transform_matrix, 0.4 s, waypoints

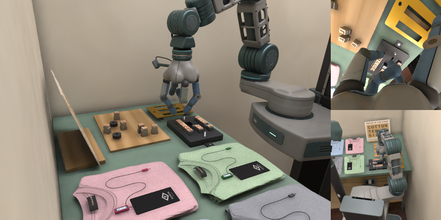R 463 7 68, -1 2 -100, -100 0 1, 20, tips 0 -20 158, 126 0 136, 0 20 158, 23 0 98. Base. Camera 650 702 353, -18 -91 -37, -98 19 2
matrix: 0.001 -1.000 -0.009 0.463 -1.000 -0.001 0.017 0.007 -0.017 0.009 -1.000 0.068; gripper: 0.020; thumb: 0.000 -0.020 0.158; index: 0.126 0.000 0.136; middle: 0.000 0.020 0.158; ring: 0.023 0.000 0.098
base: 0.000 0.000 0.000

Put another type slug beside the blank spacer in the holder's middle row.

matrix: -0.366 -0.931 -0.004 0.620 -0.931 0.366 0.009 0.020 -0.007 0.007 -1.000 0.070; gripper: 0.021
